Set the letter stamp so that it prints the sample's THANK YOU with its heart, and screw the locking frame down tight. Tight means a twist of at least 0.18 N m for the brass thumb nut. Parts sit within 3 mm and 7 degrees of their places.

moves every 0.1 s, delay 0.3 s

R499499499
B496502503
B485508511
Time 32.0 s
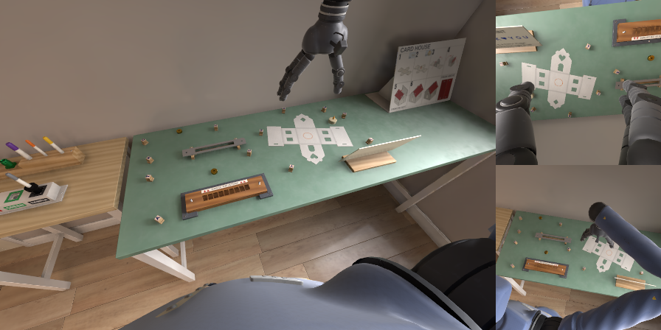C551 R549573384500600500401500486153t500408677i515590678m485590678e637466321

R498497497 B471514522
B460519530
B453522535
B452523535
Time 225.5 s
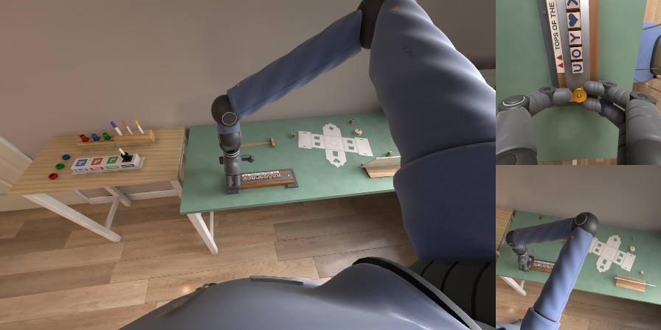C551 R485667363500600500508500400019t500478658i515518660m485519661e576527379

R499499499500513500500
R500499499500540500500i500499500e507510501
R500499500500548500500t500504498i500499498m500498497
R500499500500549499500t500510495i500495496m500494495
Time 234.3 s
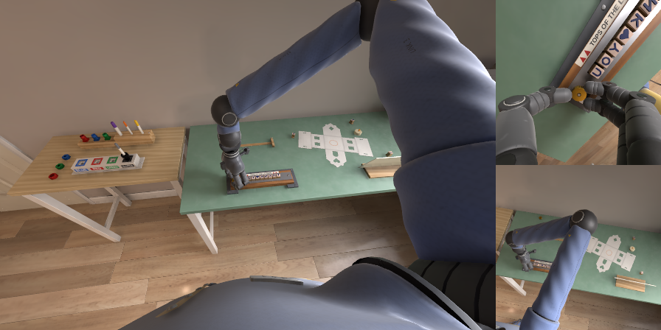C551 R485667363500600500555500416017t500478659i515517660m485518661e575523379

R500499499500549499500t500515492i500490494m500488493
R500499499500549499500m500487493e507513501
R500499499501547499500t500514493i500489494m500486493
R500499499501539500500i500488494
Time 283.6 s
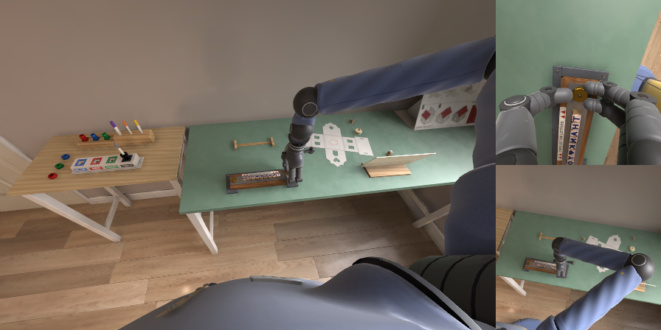C551 R545666370500600500526500403018t500479659i515519660m485520660e642535353

R499498498500460500500t500500501i500496500m500496500
R499499499500493500500
R500500499500528500500i500495500m500496500e503505498
R500499499500544500500t500503498i500499499m500499499
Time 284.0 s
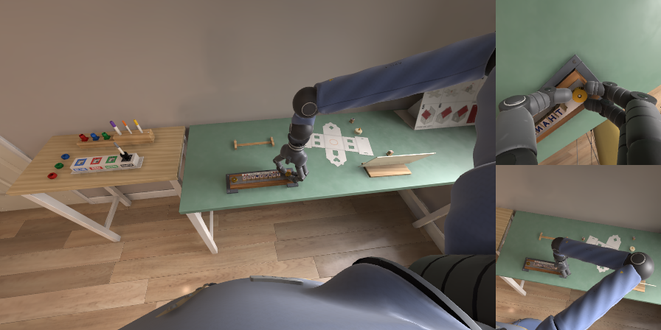C551 R545666370500600500583500444018t500479658i515519660m485520660e640533354

R499498500500547500500t500509495i500496497m500495497
R499499500500547500500t500514492i500492495m500490495e505506497
R500499499500547499500t500514493i500490495m500488494
R500498498500546499500t500514493i500489495m500488494
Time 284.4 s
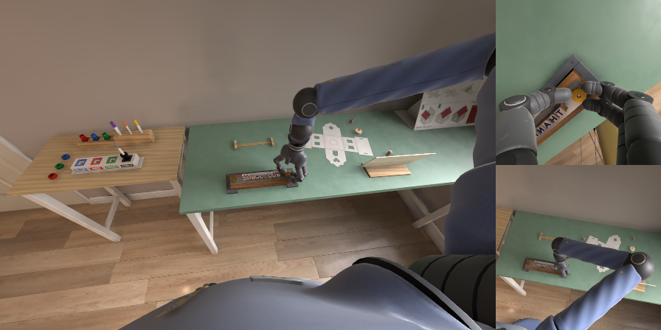C551 R545666370500600500568500427016t500478659i515515660m485518660e641534353

R500498499501546499500t500507497i500494497m500494497e504505498
R500498499501546500500t500499500i500500499m500500499
R499498499500540500500t500498500i500501500m500501500
R499498498500507500500t500498500i500502500m500502500e503502498
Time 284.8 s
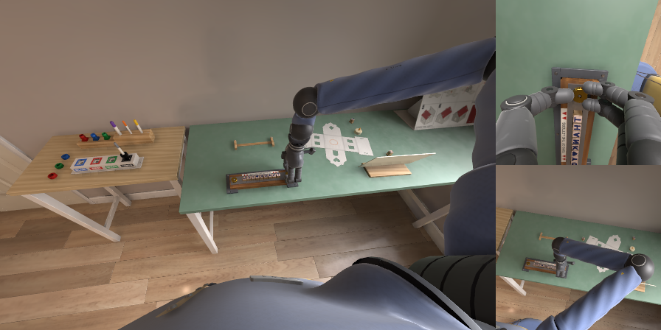C551 R546666370500600500503500400013t500481657i515516659m485517660e642537353

R499499499500472500500
R498499500500456500500e500497500
R498498499500453500500
R498498499500453500500t500500499e500496500
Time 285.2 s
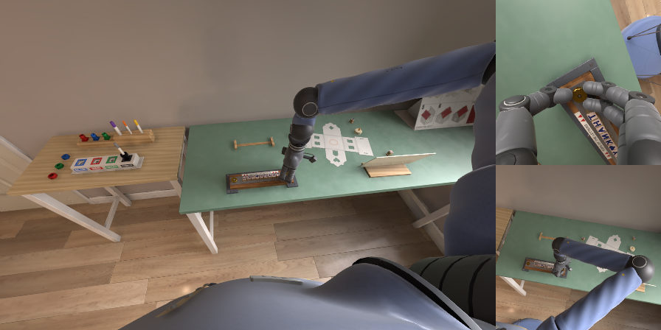C551 R546666370500600500459500409017t500479658i515517659m485519660e643538352

R498499499500454500500e498494501
R498499499500454500500
R499499498500454500500e499496500
R499499498500454500500
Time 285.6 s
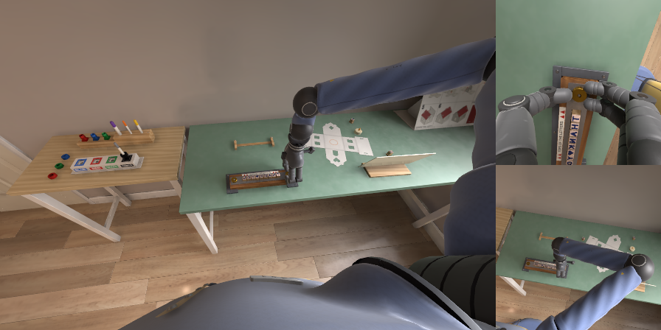C551 R545666370500600500527500404018t500478658i515518660m485520660e642536353

R499498498500460501500t500500501i500496500m500496500
R499498499500493501500m500495500e504500497
R500499499500528500500i500499500
R500499499500544499500m500500499
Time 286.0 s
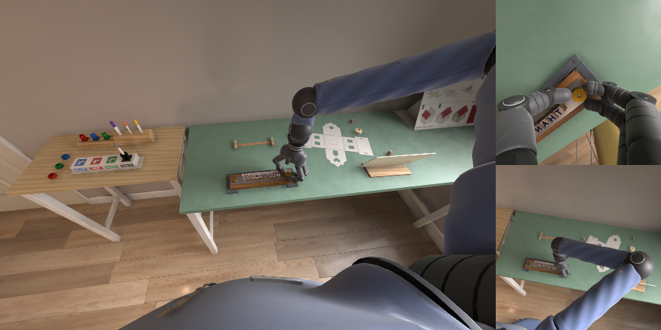C551 R545666370500600500583500444019t500478657i515518660m485520660e640533354

R499499499500547499500t500506498i500496498m500496498e505507498
R500499500501547500500t500512495i500492496m500493496
R500498499501547500500t500515492i500488494m500489494e504505497
R500498499500546499500m500488494
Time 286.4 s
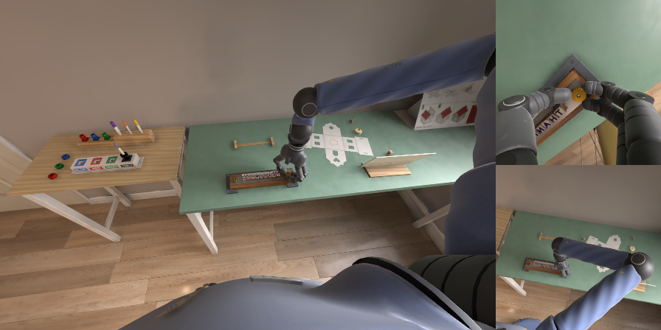C551 R545666370500600500568500427017t500478658i515516660m485517660e641535353

R500499499500546499500t500506497i500494497m500494497
R500499499500546500500t500499500i500500499m500499500e504506497
R500498499500541500500t500498500i500502500m500501500
R500499499501507500500t500498500m500502500
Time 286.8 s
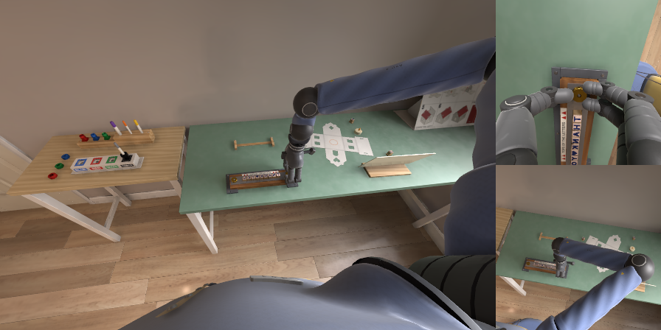C551 R545666370500600500503500400014t500481657i515516660m485517660e642536353

R499499499501472500500i500502500e501498499
R498499499500456500500t500499500
R498498500500453500500
R498498499500453500500e500496500
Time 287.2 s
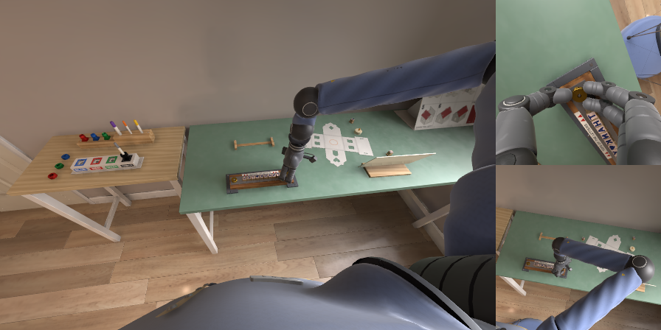C551 R546666370500600500459500409017t500478658i515517660m485519660e643538352

R498499499500453500500t500501500
R498499499500454500500e498495501
R499499498500454500500i500501500m500501500
R499498498500454500500e499496500
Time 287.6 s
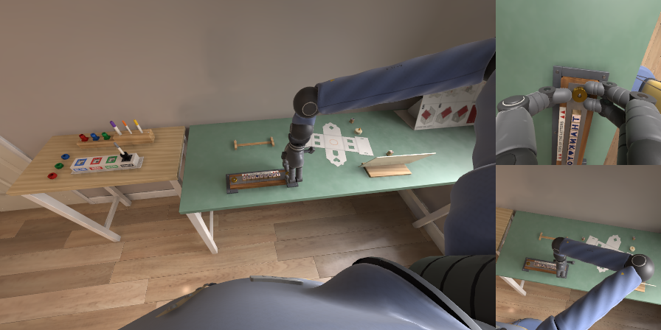C551 R545666370500600500527500404019t500478658i515518660m485519660e642536353

R499498498500460500500t500500501i500496500m500496500
R499498499500493500500m500495500
R500499499500529500500i500495500m500495500e505504497
R500499499501544500500t500503499i500499499m500498499
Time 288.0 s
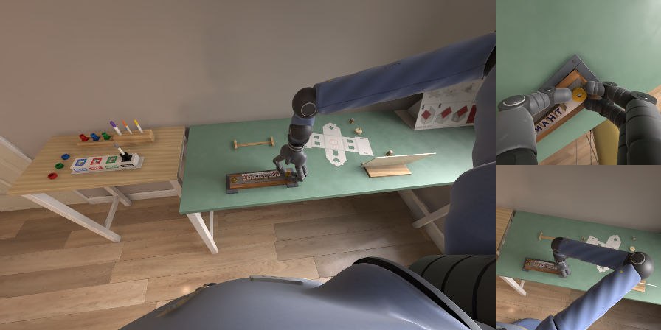C551 R545666370500600500583500444019t500478658i515519660m485520660e640533354

R499499499501547500500t500509496i500496498m500495497
R499499500500547500500t500514492i500492495m500490494e503507498
R500499500500547500500t500515492i500489494m500489493
R500498499500546500500i500488494m500487494e504505497
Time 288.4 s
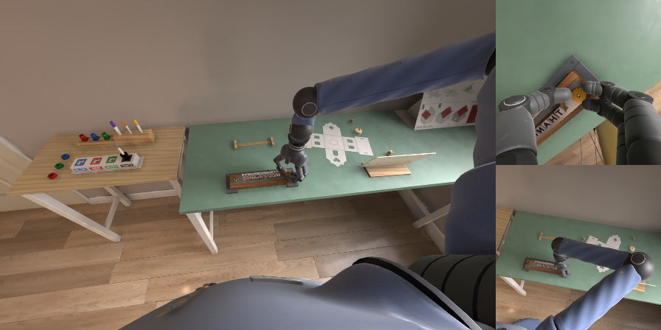C551 R545666370500600500568500427016t500478659i515515660m485517661e641534353

R500498498500546500500
R500498499500547500500
R500498499500536500500e502503498
R499498499500517500500
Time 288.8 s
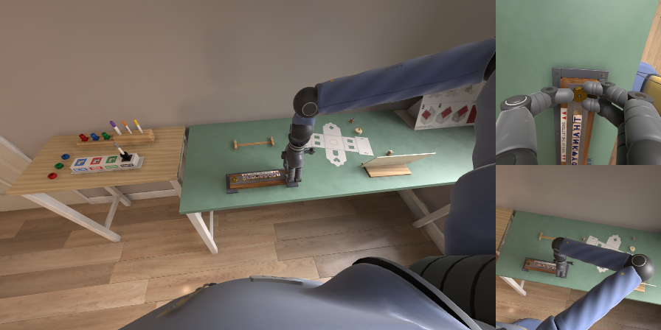C551 R545666370500600500503500400013t500481657i515516660m485517660e642536353

hold
Rt500510495i500490495m500490495
Rt500509496i500491496m500491495
hold
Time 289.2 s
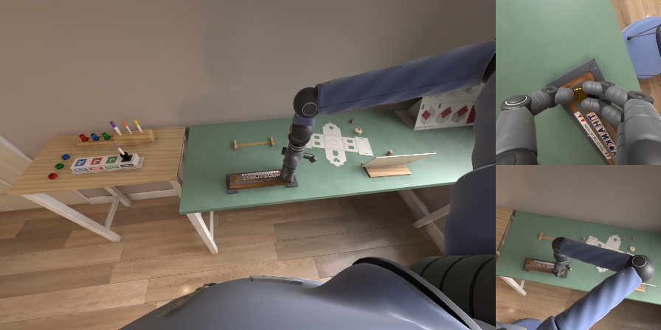C551 R545666370500600500454500411013t500481658i515516660m485516660e642537353

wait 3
R499498499501505500500t500505498i500495498m500495498
R499498499501506499500t500500499i500499500m500499500
R499498500500487500500t500498500i500501500m500501500
R499499500500465500500t500497500i500503500m500503500
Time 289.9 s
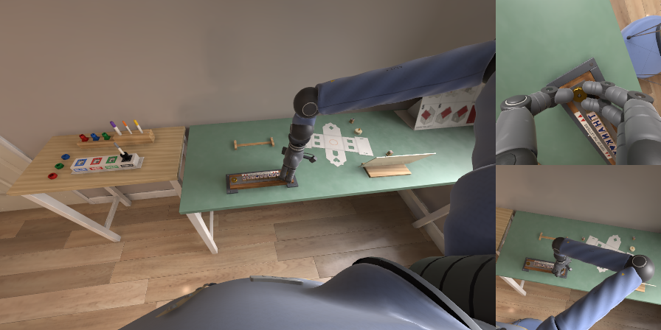C551 R545666370500600500454500411013t500481658i515516660m485516660e642537352

R499499500500455500500i500503500e499497500
R499499499500454500500
R498499499500454500500
R498499499500454500500t500501499m500500499e500496500
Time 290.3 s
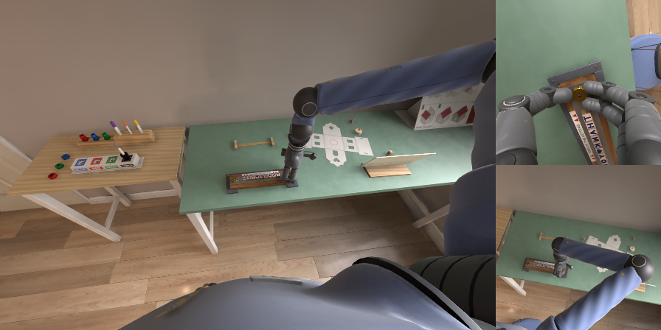C551 R545666370500600500482500402018t500478658i515518661m485519661e642537353

R498498499500454500500t500501500i500501499m500501499
R498498498500454500500e500495500
R499499498500453500500
R499499499500460500500t500504501i500496500m500496500
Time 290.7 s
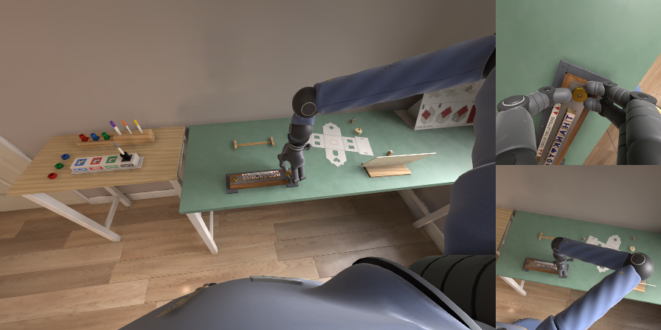C551 R545666370500600500551500414020t500478658i515519661m485520660e641535354

R499499499500494500500t500505500m500495500e504500498
R500498499500528500500t500499500i500495500m500495500
R500498499500544500500t500500499i500500499m500499499e505504497
R500499499500547500500t500506496i500496497m500496497
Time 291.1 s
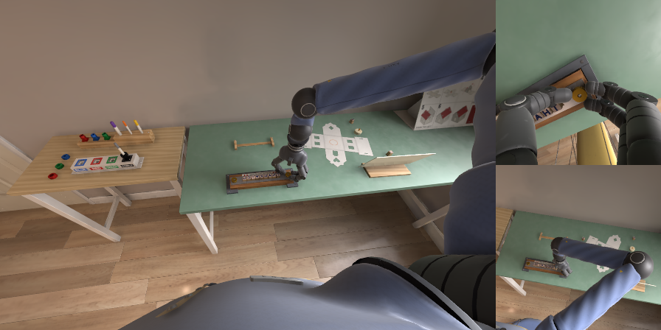C551 R545666370500600500590500457017t500480659i515518660m485519660e640534354

R500499500500546500500t500513494i500493496m500492496
R500499499500546500500t500515492i500490495m500489494e504508497
R500499499501547499500m500488494
R500499499501547499500t500507497i500495498m500494497e505504498
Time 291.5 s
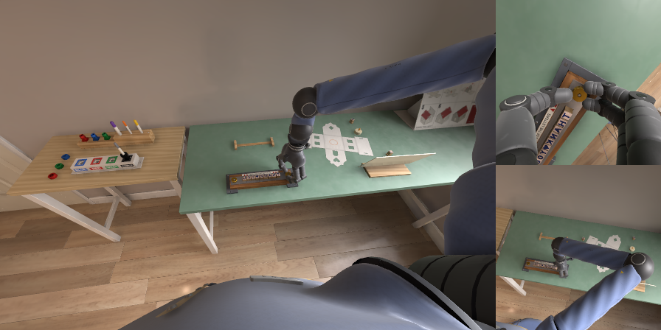C551 R545666370500600500546500411015t500480658i515517659m485518660e641535353

R500499498500546500500t500499500i500500499m500499500
R500499498500540500500t500498500i500502500m500501500
R499499499500507500500t500498500m500502500
R499499499500472500500t500499500e499497500
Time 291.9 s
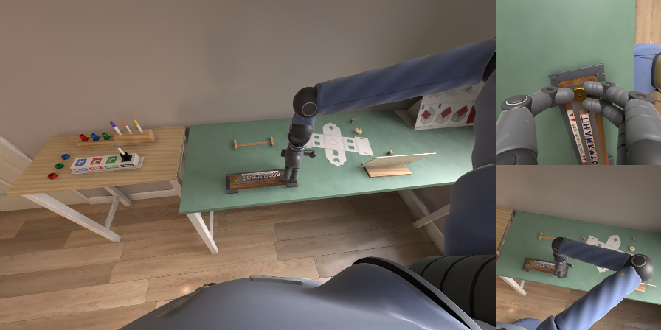C551 R545666370500600500476500403014t500481658i515517660m485518660e642537353

R498499499500456500500
R498498499501453500500e499494500
R498498499501453500500
R498498499500453500500
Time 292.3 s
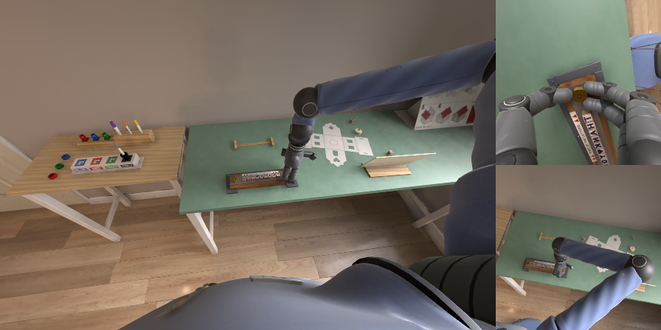C551 R545666370500600500482500402018t500479658i515518659m485520660e642538353

R499499499500454500500e499497500
R499499499500454500500
R499499498500454500500t500500499
R498499498500460500500t500501500i500497501m500496500e499496500
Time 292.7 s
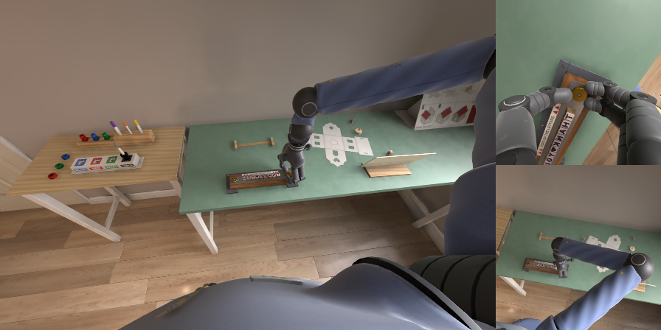C551 R545666370500600500551500414018t500479658i515518659m485520660e641535353

R499498499500493500500i500496501m500495500
R500498499500528500500t500500501i500495500m500495500
R500499499500544500500t500503499i500499498m500498498e506507497
R500499500500547500500t500508496i500495496m500494496
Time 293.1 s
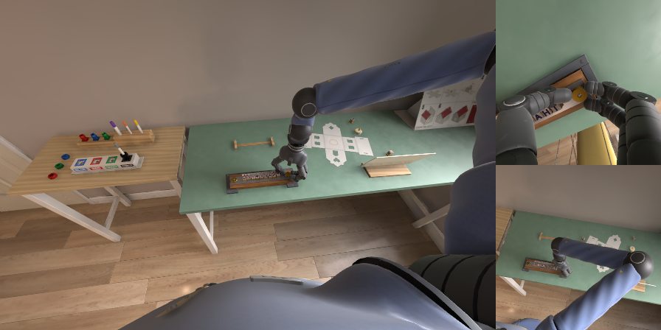C551 R545666370500600500590500457017t500479658i515518660m485519660e640533354

R499499500500547499500t500514493i500492495m500491494e503506499
R500498499500547499500t500514493i500490495m500488494
R500498499501547500500t500514493i500489494m500487493e503506497
R500498499501547500500t500507497i500494497m500493497
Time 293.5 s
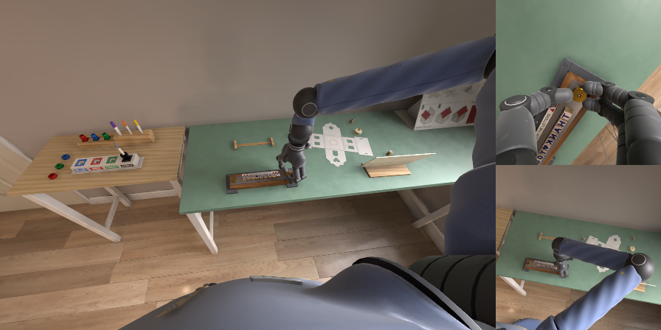C551 R545666370500600500546500411014t500480658i515516659m485518660e641535353

R500498499500547500500t500499500i500499500m500499500
R500499499500540500500t500498500i500501500m500501500e503504498
R499499499500507499500t500497499i500502499m500502499
R498499499500471499500
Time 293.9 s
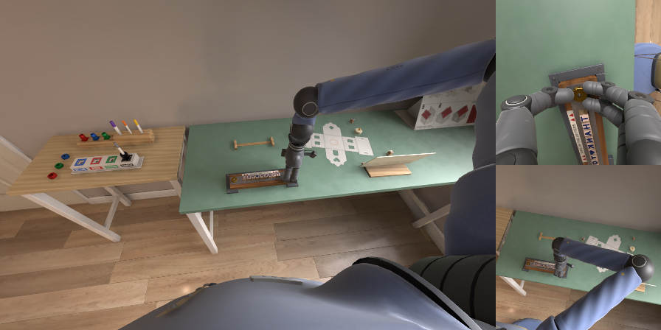C551 R546666370500600500476500403014t500481658i515516660m485518661e642537353

R498499499500456500500t500499500
R499498499500453500500e501496499
R499498499500453500500
R498498499500454500500t500501500i500502500e500495500
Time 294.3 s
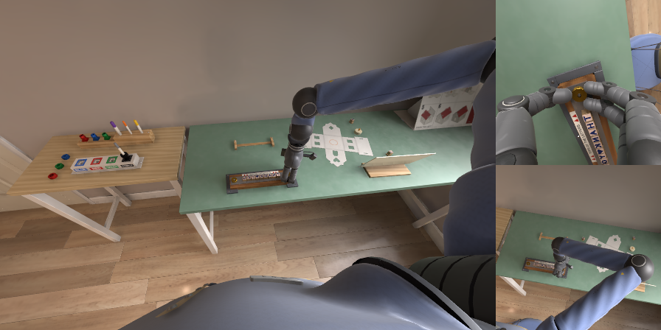C551 R545666370500600500482500402019t500478657i515518659m485520660e642538353

R498499499500454501500
R498499499500454500500e500495500
R499499498500453500500t500500501i500501501
R499498498500460500500i500497501m500496500
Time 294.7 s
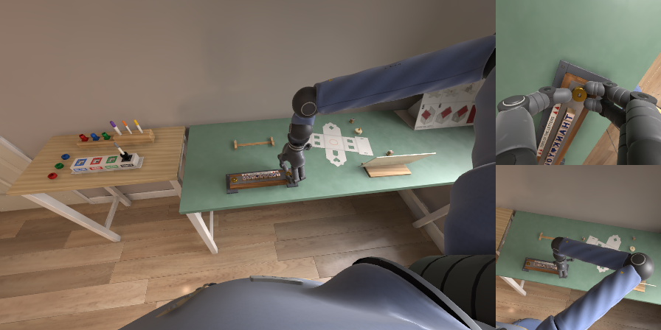C551 R545666370500600500551500414019t500478658i515519659m485520660e641535353

R499499498500494500500i500496501m500495500e501500499
R500499499500529500500i500495500
R500499500500544500500i500498500m500501500
R500499500500546500500t500506498i500497498m500497498e506506497
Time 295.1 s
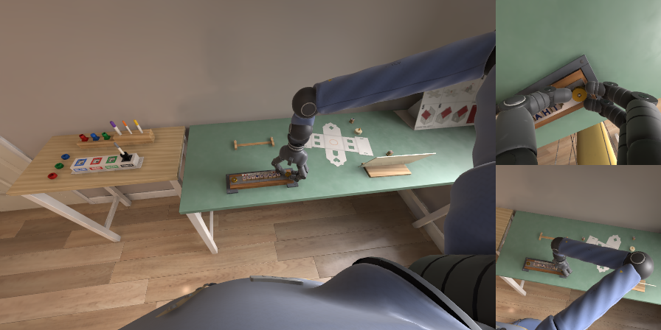C551 R545666370500600500590500457018t500478658i515519660m485519660e640533354

R500498499501546500500t500511494i500494496m500492495
R499498499501547499500t500515492i500490494m500487493
R500499499500547499500e502505499
R500498499500547500500t500506497i500495498m500493497
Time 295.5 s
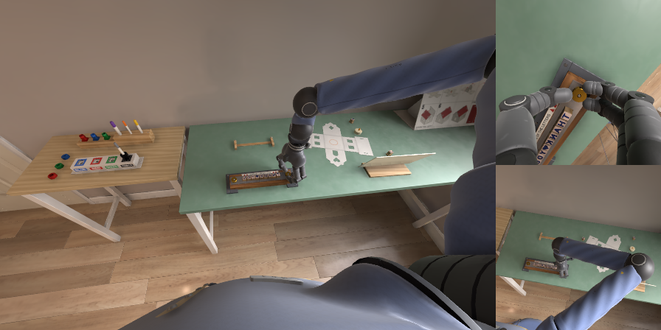C551 R545666370500600500546500411015t500480658i515516660m485518660e641535353

R500498499500547500500t500499500i500500501m500499500
R500498499500540500500t500498500i500502500m500501500e504506497
R499499499501506500500t500497500i500503500m500502500
R498499499501472500500e499497500
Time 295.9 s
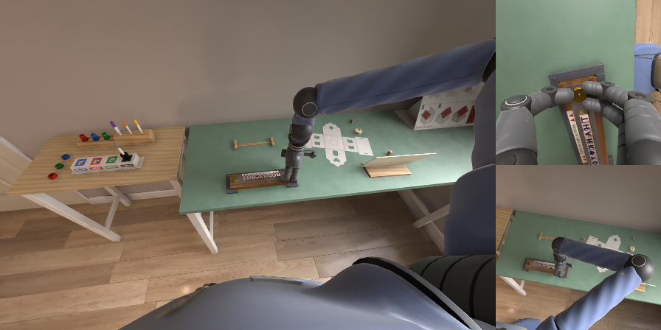C551 R546666370500600500476500403014t500481658i515516660m485518660e642537353

R498498499500456500500
R498498499500453500500
R499499499500453500500t500501501i500502500e499496500
R499499499500454500500
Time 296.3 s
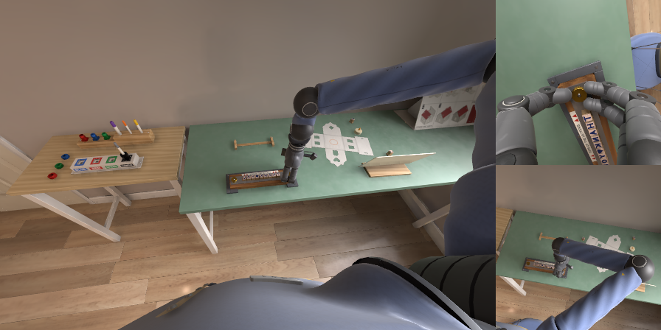C551 R545666370500600501481500402019t500478658i515518660m485520660e642537353

R498499499500454500500e498495501
R498499498500453500500
R499498498500454500500
R499498498500460500500i500496500m500495500e501497499
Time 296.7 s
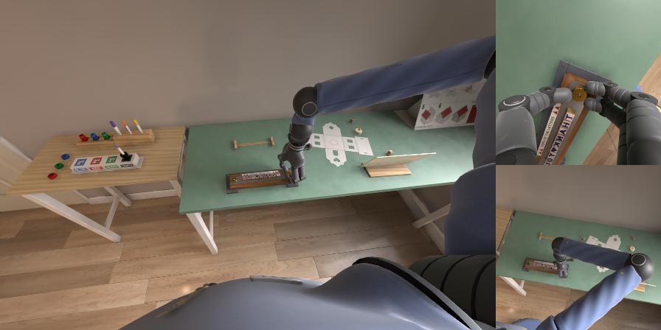C551 R545666370500600500551500414020t500478659i515520660m485520660e641535353

R499498499500493500500i500495500
R500499499500529500500m500495500
R500499500501544500500i500500499m500499499e503506498
R500499500501547500500t500506497i500497498m500496497
